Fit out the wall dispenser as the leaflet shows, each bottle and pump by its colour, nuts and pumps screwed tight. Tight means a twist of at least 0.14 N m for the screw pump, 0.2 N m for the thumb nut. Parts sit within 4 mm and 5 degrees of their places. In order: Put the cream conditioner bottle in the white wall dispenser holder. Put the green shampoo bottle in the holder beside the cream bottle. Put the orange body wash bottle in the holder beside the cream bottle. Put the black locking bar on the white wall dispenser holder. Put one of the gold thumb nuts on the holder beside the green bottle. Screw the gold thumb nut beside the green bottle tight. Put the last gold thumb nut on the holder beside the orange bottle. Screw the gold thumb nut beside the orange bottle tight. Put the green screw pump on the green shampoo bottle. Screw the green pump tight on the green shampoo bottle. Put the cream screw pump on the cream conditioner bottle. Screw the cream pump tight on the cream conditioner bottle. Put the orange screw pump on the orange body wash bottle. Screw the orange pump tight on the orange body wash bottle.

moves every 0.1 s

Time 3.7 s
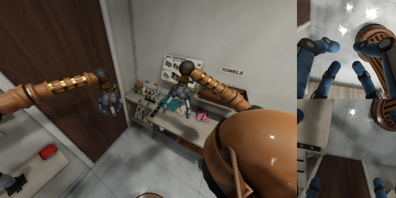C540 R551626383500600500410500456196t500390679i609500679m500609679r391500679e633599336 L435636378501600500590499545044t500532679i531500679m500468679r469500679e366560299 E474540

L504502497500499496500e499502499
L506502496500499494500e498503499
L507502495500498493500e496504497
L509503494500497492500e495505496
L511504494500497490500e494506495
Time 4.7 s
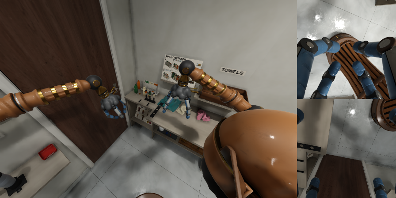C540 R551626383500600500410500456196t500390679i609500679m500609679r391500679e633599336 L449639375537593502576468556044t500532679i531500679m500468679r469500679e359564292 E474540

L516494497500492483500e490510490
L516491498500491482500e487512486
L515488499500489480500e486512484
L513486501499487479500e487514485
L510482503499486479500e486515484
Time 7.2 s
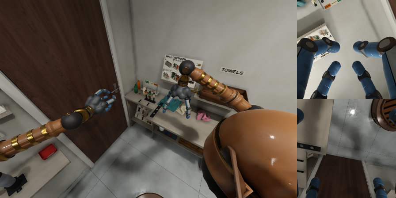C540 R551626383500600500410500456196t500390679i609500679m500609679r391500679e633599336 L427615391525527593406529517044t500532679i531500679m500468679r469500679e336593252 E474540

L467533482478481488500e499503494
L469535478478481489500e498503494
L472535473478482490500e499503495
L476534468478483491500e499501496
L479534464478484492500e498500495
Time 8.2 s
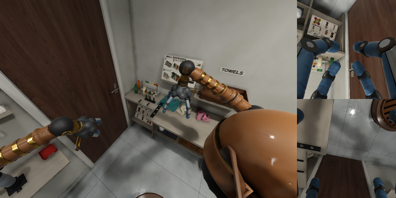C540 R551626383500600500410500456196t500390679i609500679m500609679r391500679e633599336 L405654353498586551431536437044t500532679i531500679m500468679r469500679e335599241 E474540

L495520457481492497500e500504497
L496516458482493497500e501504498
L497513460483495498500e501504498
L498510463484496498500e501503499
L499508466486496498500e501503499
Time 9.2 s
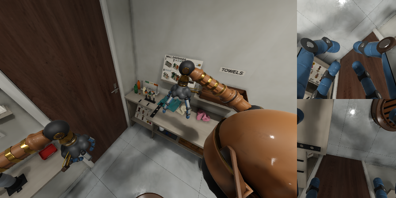C540 R551626383500600500410500456196t500390679i609500679m500609679r391500679e633600336 L403664317500600505444504418044t500532679i531500679m500468679r469500679e335604235 E474540

L499500489496499500500
L500500492497499500500
hold
hold
hold
hold
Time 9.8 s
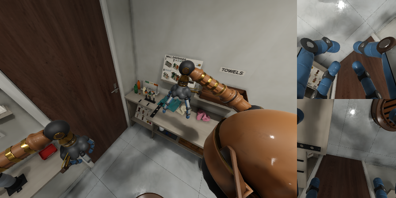C540 R551626383500600500410500456196t500390679i609500679m500609679r391500679e633599336 L403665314499600501444501417044t500532679i531500679m500468679r469500679e335604235 E474540

hold
B503500497
B507501491
B511501485
B515501480
B520502474
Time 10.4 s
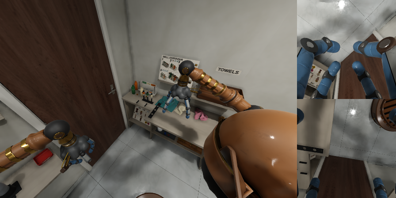C540 R551626384500600500410500456196t500390679i609500679m500609679r391500679e633599337 L403665315499600502445501417044t500532679i531500679m500468679r469500679e334604236 E474540

B524502469
B528502464
B531502459
B535503454
B538503450
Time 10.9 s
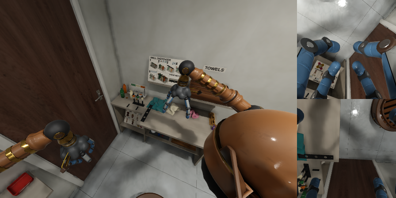C540 R551626384500600500410500456196t500390679i609500679m500609679r391500679e633599337 L403665314499600502444501417044t500532679i531500679m500468679r469500679e335604236 E474540

B541502446
B543502442
B546503439
B548503437
B549502435
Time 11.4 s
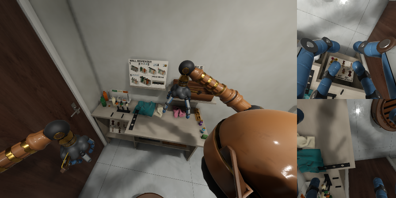C540 R551626384500600500410500456196t500390679i609500679m500609679r391500679e633599337 L403665314500600502444501417044t500532679i531500679m500468679r469500679e335604236 E474540

B550502433
B551503432
B552503432
B552502432
B552502432
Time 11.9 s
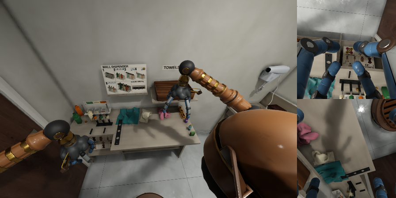C540 R551626384500600500410500456196t500390679i609500679m500609679r391500679e634599337 L403665314500600501444501417044t500532679i531500679m500468679r469500679e335604236 E474540

B551503432
B550503434
B548502436
B546502438
B544503441
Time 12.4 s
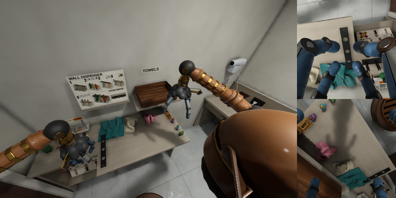C540 R551626383500600500410500456196t500390679i609500679m500609679r391500679e634599336 L404665314500600501444501417044t500532679i531500679m500468679r469500679e335604235 E474540

B542503444
B540502448
B537502452
B533502457
B529502461
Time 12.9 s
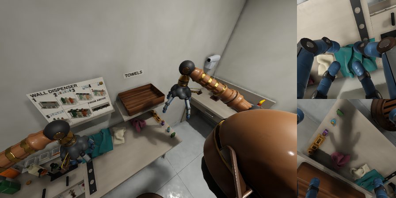C540 R551627383500600500410500456196t500390679i609500679m500609679r391500679e634599336 L404665314500600501444501417044t500532679i531500679m500468679r469500679e335604235 E474540

B525502466
B521502471
B517502477
B513502483
B509501488
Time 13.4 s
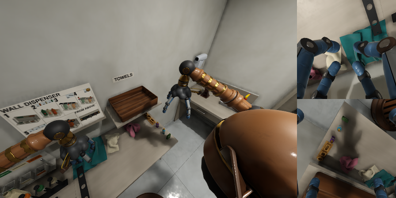C540 R551626383500600500410499456196t500390679i609500679m500609679r391500679e633600336 L403665314499600501444501417044t500532679i531500679m500468679r469500679e335604235 E474540

B505500494
hold
L500499498
hold
hold
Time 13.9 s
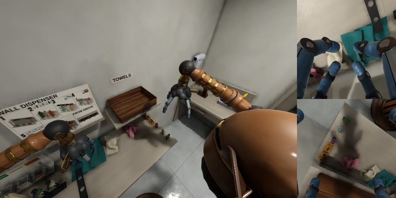C540 R551626383500600500410500456196t500390679i609500679m500609679r391500679e633599336 L403664314499600502444501417044t500532679i531500679m500468679r469500679e334604236 E474540

hold
L492501496500499500500
L484502491500497500500
L472504486500495500500
L461506482501493500500
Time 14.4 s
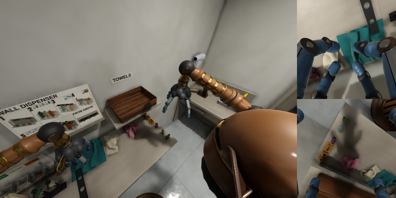C540 R551627383500600500410500456196t500390679i609500679m500609679r391500679e633599336 L396666311499600501448501415044t500532679i531500679m500468679r469500679e333604227 E474540

L453507480501490500500
L450507480500489500500e499497456
L450507481500490500500e500495459
L450507482500490500500e502497462
L451508482500489500500e504499465
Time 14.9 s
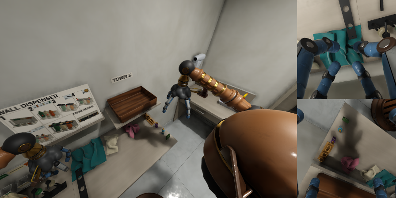C540 R551626384500600500410500456196t500390679i609500679m500609679r391500679e633599337 L370670301500600502465502406044t500532679i531500679m500468679r469500679e333603202 E474540

L451507481500489501500
L451507480500490501500
L451507481500490501500
L451508481500489501500e505498480
L451508481500489501500e504497482
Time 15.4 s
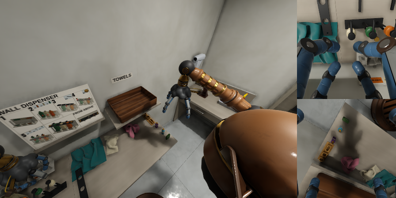C540 R551626384500600500410500456196t500390679i609500679m500609679r391500679e633600337 L342675292500600502485501401044t500532679i531500679m500468679r469500679e337603186 E474540

L451507481500490501500e504498485
L451507481500490500500e504500488
L451507481500490501500e503500491
L451507481500489501500e502500494
L451506482500489501500e501500497
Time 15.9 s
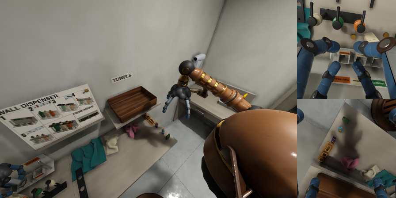C540 R551626384500600500410500456196t500390679i609500679m500609679r391500679e633600337 L315679281500600501505501400044t500532679i531500679m500468679r469500679e339603179 E474540

L452507482500490501500e500500500
L454507482500490501500e500501501
L458506483500491502500e499500503
L469504487500493502500e498499504
L481502492500496501500e498499504
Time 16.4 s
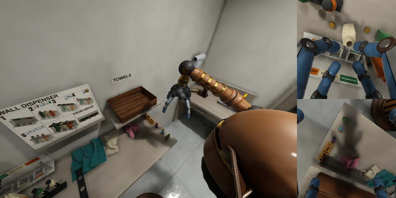C540 R551626384500600500410500456196t500390679i609500679m500609679r391500679e634600337 L291683272500600501522501403044t500532679i531500679m500468679r469500679e339603179 E474540

L492500497500498501500
hold
hold
hold
L501499499
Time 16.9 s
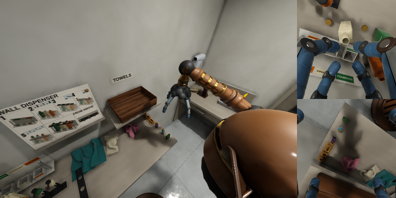C540 R551626384500600500410500456196t500390679i609500679m500609679r391500679e633599337 L288683272499600501524501403044t500532679i531500679m500468679r469500679e339603179 E474540

hold
hold
L502499500
hold
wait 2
E507501
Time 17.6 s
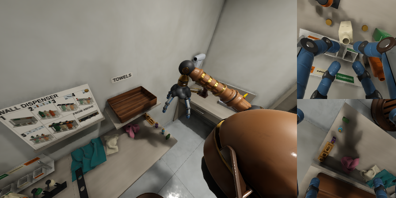C540 R551626384500600500410500456196t500390679i609500679m500609679r391500679e633599337 L289683272499600501524501403044t500532679i531500679m500468679r469500679e339603179 E474540

E527505
E557511
E590518
E618523
E638527
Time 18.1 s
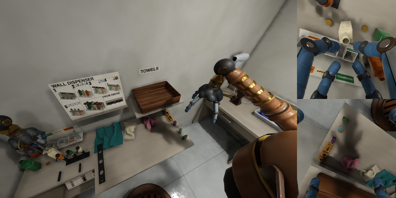C544 R598625359500600500401500488196t500390679i609500679m500609679r391500679e661598287 L314682340499600501491501400044t500532679i531500679m500468679r469500679e330602236 E493543

E648529
E647528
E634526
E610521
E578515
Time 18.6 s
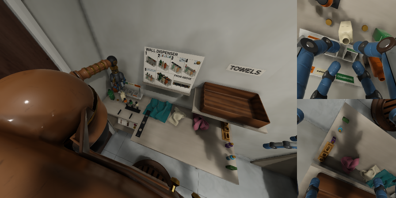C552 R658623257500600500420500559196t500390679i609500679m500609679r391500679e654596163 L438680440500600501425501434044t500532679i531500679m500468679r469500679e379599353 E536552

E544508
hold
hold
hold
hold
hold
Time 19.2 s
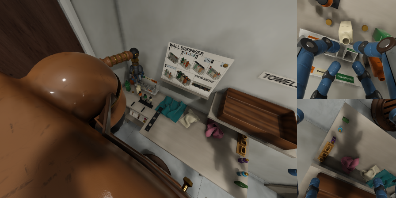C554 R659622233500600500430500571196t500390679i609500679m500609679r391500679e641595140 L470679447500600501416501446044t500532679i531500679m500468679r469500679e399599370 E545553

hold
L500503499500499500500t500496500i497500500m500503500r503500500
L500509498t500493497i491500496m500508496r509500496
L500515498500498500500t500498500i498500500m500502500r502500500
L500518499501498500500t500495498i493500497m500507497r507500497
L501521499501498500500t500489495i485500493m500514493r515500493
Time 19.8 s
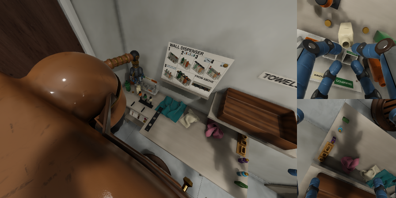C554 R659622233500600500430500571196t500390679i609500679m500609679r391500679e641595140 L471685447500600501417501444034t500527678i526500678m500473677r474500678e400602369 E545553

L501524498500497500500t500499500i499500500m500499500r501500500
L500524498t500506503i507500504m500493504r493500504e507511500
L500521499501499500500i511500505r489500505e505508500
L499516499e504507500
L499511499m500499501
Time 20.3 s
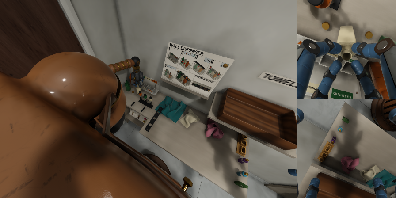C554 R659622233500600500430500571196t500390679i609500679m500609679r391500679e641595140 L471698446500600502419501442036t500528679i527500679m500472679r472500679e402608369 E545553

L500506499
L500504499
hold
hold
hold
Lt500494500i495500500m500506500r505500500
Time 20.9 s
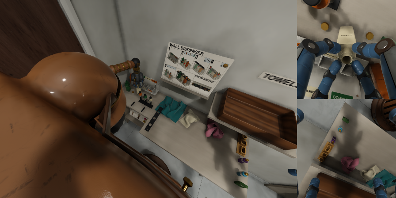C554 R659622233500600500430500571196t500390679i609500679m500609679r391500679e641595140 L471700447500600502419501442037t500528679i528500679m500472679r472500679e403609368 E545553

Lt500488500i489500500m500512500r511500500
Lt500495499i496500499m500504499r504500499
Lt500494497i491500496m500509496r509500496
Lt500489494i484500492m500516491r516500492
Lt500488494i483500492m500518491r516500492
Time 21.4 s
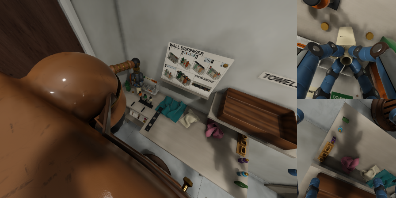C554 R659622233500600500430500571196t500390679i609500679m500609679r391500679e641595140 L471700447500600502419501442018t500519678i519500678m500481678r481500677e403609368 E545553

L500498499m500516492
L499495498
L500490498500501500500m500516491r515500492
L500485499500502500500t500489494i484500491m500517491
L501480499500505500500i483500491r516500492
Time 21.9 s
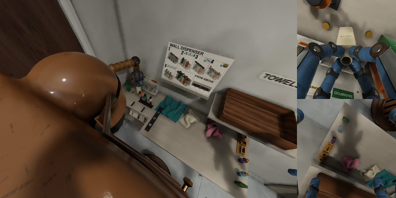C554 R659622233500600500430500571196t500390679i609500679m500609679r391500679e641595140 L471696447500600502417501444018t500518678i519500678m500481678r482500677e402608369 E545553

L503474499500507500500t500488494
L506470501500510500500i483500490m500518490r517500491e501482508
L509468504500512500500i482500490r517500490e504479511
L512469506499513500500t500487493r518500490e508481513
L516473508499514500500i480500489m500520489r519500489e512484514
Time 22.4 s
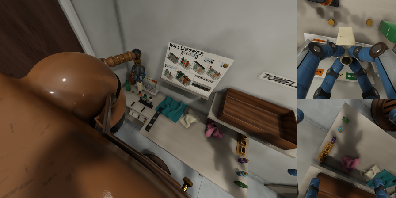C554 R659622233500600500430500571196t500390679i609500679m500609679r391500679e641595140 L476680449500600502407501463017t500518678i519500678m500481678r482500678e402599373 E545553

L517478509500513500500t500486492i479500488m500522488r520500488e515488514
L515483509500510500500t500485491i479500487m500522487e515489513
L513489507500507500500r521500487e513493510
L509493505500505499500e511496508
L505496503
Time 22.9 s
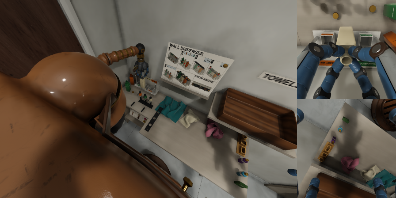C554 R659622233500600500430500571196t500390679i609500679m500609679r391500679e641596140 L483674453501600501403501478017t500518678i519500678m500481678r482500677e408594378 E545553

L502498501501501500500
hold
hold
hold
L502502504
L506506510500501500500
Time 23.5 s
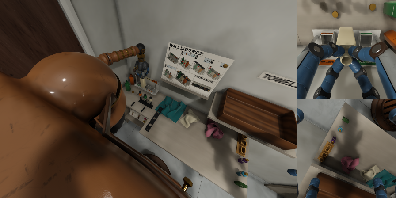C554 R659622233500600500430500571196t500390679i609500679m500609679r391500679e641596140 L484674455501600502402501478017t500518678i519500678m500481678r482500677e410594379 E545553

L511510517
L512513521
L510513517501501500500
L506512510
L503510504
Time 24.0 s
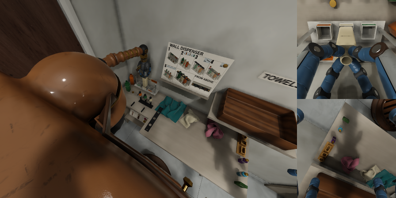C554 R659623233500600500430500571196t500390679i609500679m500609679r391500679e641596140 L489681463501600501402501480017t500518678i519500678m500481678r482500677e420597383 E545553

L500508500
L499509498e504501502
L499512498e505503502
L500514499
L501515499
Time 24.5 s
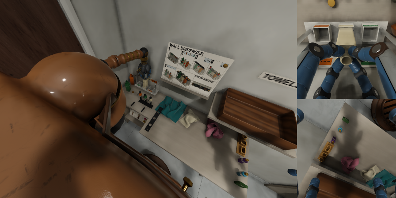C554 R659622233500600500430500571196t500390679i609500679m500609679r391500679e641596140 L489688464501600502402501480017t500518678i519500678m500481678r482500677e422599384 E545553

L500513499
L499510499
L499506499
hold
L500500499
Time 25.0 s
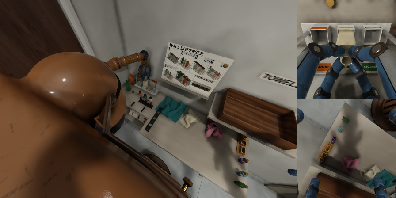C554 R659622233500600500430500571196t500390679i609500679m500609679r391500679e641595140 L489693464501600502402501480017t500518678i519500678m500481678r482500677e423602383 E545553

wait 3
Lt500493496i489500494m500511494r511500494
Lt500500501i499500500m500501500r501500500
Lt500501500i501500500m500499500r499500500
Lt500501500i501500500m500499500r499500500
Lt500502499i502500499m500498499r498500499
Lt500502499i502500499m500498499r498500499
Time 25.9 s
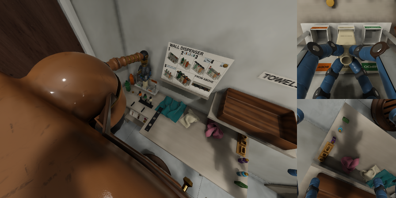C554 R659622233500600500430500571196t500390679i609500679m500609679r391500679e641596140 L490693464501600502402501480022t500521679i521500678m500479679r480500678e423602383 E545553

Lt500503499i503500499m500497499r497500499
Lt500502500i502500500m500497500r498500500
Lt500502501i501500501r498500501
Li501500501
Lt500501501i501500501m500499501r498500502
Lt500501500r499500501
hold
L499497498t500506500i506500500m500495500r494500500
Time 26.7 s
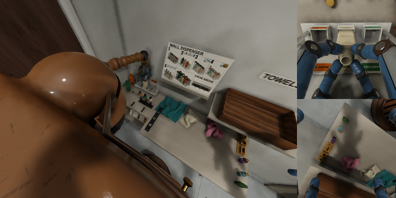C554 R659622233500600500430500571196t500390679i609500679m500609679r391500679e641595140 L489693464501600502402501480031t500525679i525500679m500475679r475500679e423602383 E545553

L499494498t500507500i507500500m500493500r493500500
L497489499m500494500
L494485499
L489480499500499500500
L483477499e490487500
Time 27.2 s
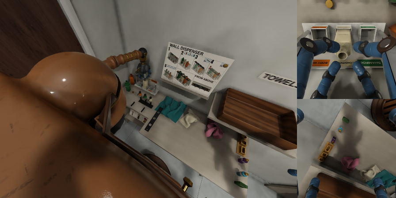C554 R659622233500600500430500571196t500390679i609500679m500609679r391500679e641595140 L486686464501600502402501479044t500532679i531500679m500468679r468500679e420600383 E545553

L475476500499498500500e486485498
L467478501499497500500
L460482501500496500500
L456486500500496500500
L453491499499496500500
